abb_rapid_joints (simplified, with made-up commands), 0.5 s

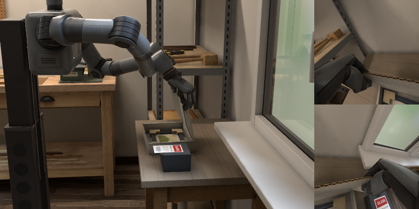R joints 85 46 -104 110 43 -71 136, 592 -48 221, 9 19 -98, 84 -55 -3, 0, tips 16 36 124, 24 51 124, 6 53 124, -13 53 123. L joints 15 35 -31 116 3 -93 89, 561 218 222, 15 -18 -97, -70 -72 3, 0, tips 16 -35 123, 24 -49 124, 6 -52 125, -13 -54 122. Torso joints 809. Base. Camera 446 -1736 699, 1 96 -27, 100 -1 0
T_ROB_R: MoveAbsJ [85.0,46.3,-104.2,109.9,43.1,-70.6,136.4], v10, fine, tool0;
T_ROB_R: g_MoveTo 0.0;
T_ROB_R: Set_thumb [16.5,35.7,123.6];
T_ROB_R: Set_index [23.8,50.8,124.1];
T_ROB_R: Set_middle [5.6,52.6,124.2];
T_ROB_R: Set_ring [-13.1,53.0,122.6];
T_ROB_L: MoveAbsJ [14.8,34.6,-30.5,116.1,3.3,-93.4,89.3], v10, fine, tool0;
T_ROB_L: g_MoveTo 0.0;
T_ROB_L: Set_thumb [16.4,-34.9,123.5];
T_ROB_L: Set_index [23.7,-49.4,124.3];
T_ROB_L: Set_middle [5.6,-52.4,124.8];
T_ROB_L: Set_ring [-13.2,-54.3,121.8];
Set_torso [808.9];
Set_base [0.0,0.0,0.0];

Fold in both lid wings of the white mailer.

T_ROB_R: MoveAbsJ [81.0,46.0,-99.6,111.6,47.9,-76.6,154.5], v50, fine, tool0;
T_ROB_R: g_MoveTo 0.5;
T_ROB_R: Set_thumb [18.1,47.5,119.5];
T_ROB_R: Set_index [23.8,47.8,123.1];
T_ROB_R: Set_middle [5.6,50.3,123.2];
T_ROB_R: Set_ring [-12.1,46.0,119.5];
T_ROB_L: MoveAbsJ [11.9,26.4,-27.4,116.1,-1.0,-101.2,104.3], v80, fine, tool0;
T_ROB_L: Set_thumb [17.9,-46.2,119.9];
T_ROB_L: Set_index [22.9,-45.8,122.9];
T_ROB_L: Set_middle [5.6,-50.0,123.8];
T_ROB_L: Set_ring [-13.1,-49.4,119.8];
